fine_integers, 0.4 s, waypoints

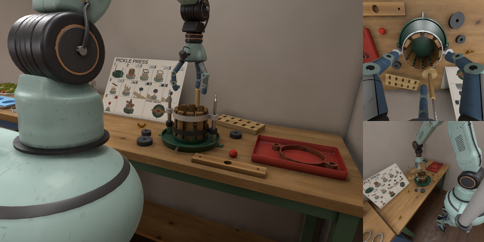R 466 -66 204, 0 0 -100, 48 88 0, 103, tips 0 -63 147, 50 29 147, -50 29 147. Base. Camera -321 -384 366, 86 39 -32, 42 -91 2
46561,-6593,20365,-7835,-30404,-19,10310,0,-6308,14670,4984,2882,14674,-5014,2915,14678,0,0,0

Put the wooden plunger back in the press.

48253,-6127,22367,-7641,-30428,-27,7224,0,-5003,14664,3393,1938,14665,-3418,1965,14669,3,18,2
